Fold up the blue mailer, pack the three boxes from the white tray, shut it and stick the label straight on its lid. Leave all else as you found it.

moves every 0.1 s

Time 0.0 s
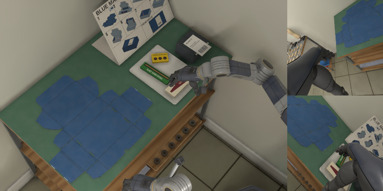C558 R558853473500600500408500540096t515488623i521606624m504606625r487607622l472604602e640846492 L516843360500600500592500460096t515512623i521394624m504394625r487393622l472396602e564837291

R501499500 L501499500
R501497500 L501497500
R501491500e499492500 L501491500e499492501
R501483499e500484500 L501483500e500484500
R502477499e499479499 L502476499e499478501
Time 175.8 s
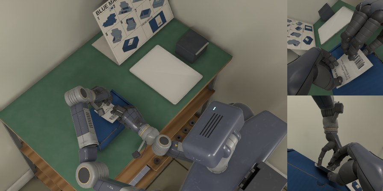C558 R487872451434550556462413533025t515525625i524564625m506565626r490540565l479539560e605893401 L473877464499600501435500424030t515475624i521431625m504431625r488430622l473428609e470844374

R499501500 Lt499502501m500498501
Rt500502500
R499500500
hold
Lt499503500
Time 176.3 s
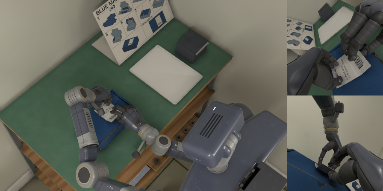C558 R487872451434550556462413533022t514527625i524564625m506565626r490540566l479539560e604893402 L473877464499600500435500424030t515475624i521431625m504431625r488430622l473428609e470844374

R501501500
R503503498t501500499
R506504495t501500499
R508503493
R510501492
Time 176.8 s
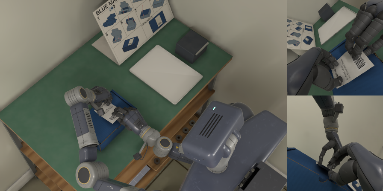C558 R489873450434550556462414533022t515528624i524564625m506565626r490540566l479539560e607892397 L473878464500600501435500424030t515476624i521431625m504431625r488430622l473428609e470844374

R510500492t500501501 Lt500499500i500501500m500500501
R511500493 Lt501494499i500503499m500501500
R515497501499499498500
R521494509498497497500
R524491513498496497500 Li500501500
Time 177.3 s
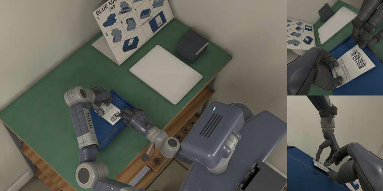C558 R497872449434553554459415533021t515529625i524564625m506565626r490540566l479539560e612888387 L472878464500600501435500424028t515475624i521434624m504431625r488430622l473428609e470844374

R522492515498496497500
R517494520498497497500
R512495524498497497500
R510495525498496497500
R510495526498496497500
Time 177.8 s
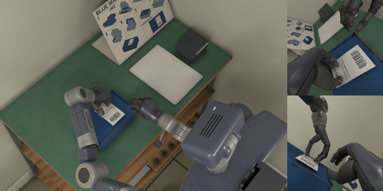C558 R506869459434558547452419533021t515529625i524564625m506565626r490540566l479539560e618889396 L472878464499600501435500424027t515475624i521434624m504431625r488430622l473428609e470844374

R510496527498497497500 Lt500496500
R510496529498497497500 Li500499501
R510495530498497497500 Lt500497500
R511495533498496496500
R513495539498496496500
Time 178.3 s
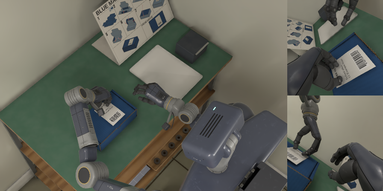C558 R511867475435564540445423533021t515529625i524564625m506565626r490540566l479539560e613892405 L472878464499600501435500424027t515475624i521434625m504431625r488430622l473428609e470844374

R514494542497495496500 Lt500498500i500498500
R514493545496494495500 Lt500499500
R514493545497494495500e420495528
R510495528499496497500e455493525 Lt500500501i500498500
R505497510 Lt500499500
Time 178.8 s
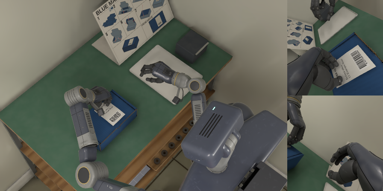C558 R518864496436571531436429531021t515529625i524564625m506565626r490540566l479539560e579892414 L472878464500600500435500424028t516475624i521433625m504432625r488430622l473428609e470844374

Lt500498500
hold
Lt500497500i500501500
hold
hold
R499501499
